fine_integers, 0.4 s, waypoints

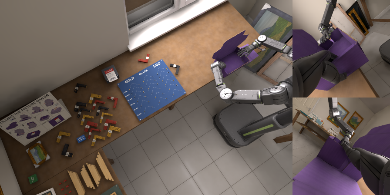R 499 -113 781, -8 51 -86, 8 86 51, 22, tips 46 87 62, 22 116 87, 4 129 85, -15 122 81, -33 103 71. L 495 148 788, 0 -8 -100, -7 99 -8, 20, tips 13 -28 103, 18 -60 105, 3 -62 105, -11 -62 102, -23 -69 92. Base. Camera 121 1124 2444, 28 -16 -95, -51 -86 -1
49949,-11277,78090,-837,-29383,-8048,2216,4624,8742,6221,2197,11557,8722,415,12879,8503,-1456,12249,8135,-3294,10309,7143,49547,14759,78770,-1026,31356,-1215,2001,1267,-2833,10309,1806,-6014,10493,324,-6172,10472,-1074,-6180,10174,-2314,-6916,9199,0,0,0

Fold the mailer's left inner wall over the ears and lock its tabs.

49929,-11278,78054,-842,-29374,-8028,2358,4574,8729,6232,2205,12020,8157,373,12932,8498,-1459,12369,8036,-3395,10210,7243,49696,15075,78926,-888,31208,-2884,0,1573,-5499,9120,1723,-3952,9890,371,-5333,10274,-974,-5697,10071,-2320,-6873,9199,1,8,0
